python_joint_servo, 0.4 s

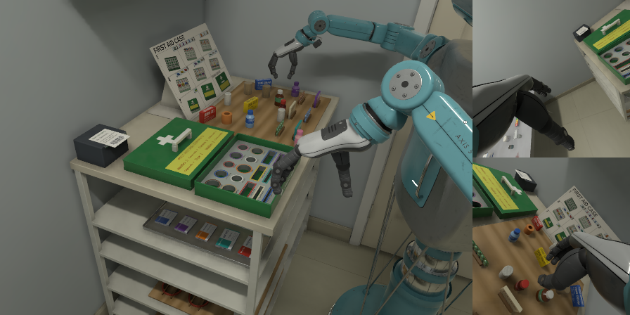R joints 33 83 -19 95 79 -61 10, 492 -517 174, -1 1 -100, 100 -2 -1, 35, tips 15 21 124, 21 71 125, 4 72 125. L joints 88 75 -51 127 77 -91 48, 440 320 293, 0 0 -100, -100 0 0, 96, tips 15 12 123, 21 -106 124, 4 -106 125. Torso joints 296. Base. Camera 526 837 680, 8 -83 -55, -99 -12 4
right.servo_j([0.581, 1.457, -0.328, 1.665, 1.383, -1.069, 0.172])
right.gripper.move(0.035)
right.move_thumb(0.015, 0.021, 0.124)
right.move_index(0.021, 0.071, 0.125)
right.move_middle(0.004, 0.072, 0.125)
left.servo_j([1.535, 1.304, -0.895, 2.222, 1.344, -1.589, 0.845])
left.gripper.move(0.096)
left.move_thumb(0.015, 0.012, 0.123)
left.move_index(0.021, -0.106, 0.124)
left.move_middle(0.004, -0.106, 0.125)
torso.move(0.296)
base.move(0.000, 0.000, 0.000)

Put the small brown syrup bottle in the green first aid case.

right.servo_j([0.537, 1.379, -0.345, 1.373, 1.460, -0.959, -0.125])
right.gripper.move(0.034)
right.move_thumb(0.015, 0.022, 0.124)
right.move_index(0.021, 0.071, 0.126)
right.move_middle(0.004, 0.071, 0.125)
left.servo_j([1.535, 1.303, -0.895, 2.219, 1.342, -1.591, 0.843])
